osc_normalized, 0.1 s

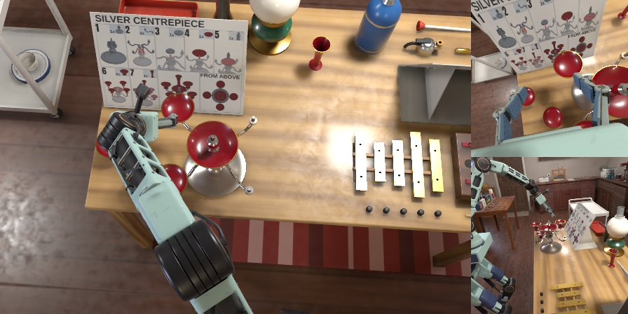R 582 302 240, 52 0 -85, 2 -100 1, 110. Base. Camera 69 57 1381, 35 2 -94, 7 -100 1

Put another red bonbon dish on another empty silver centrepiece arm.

[-0.054, 0.070, -0.013, -0.006, 0.010, -0.109, -0.60, 0.000, 0.000, 0.000]
